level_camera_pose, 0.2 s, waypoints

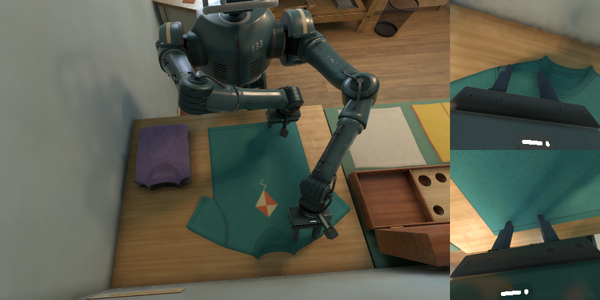R 182 745 465, -1 98 17, -100 0 -9, 51. L 225 744 48, 5 87 -50, -100 1 -9, 51. Base. Camera 1566, -3 90 43, 100 4 0
R545686366499598517400500491051 L556686262505587450400501491051 B500500500

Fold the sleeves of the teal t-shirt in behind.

R545688366499598517400500491049 L556687262505587451400501491047 B499500500
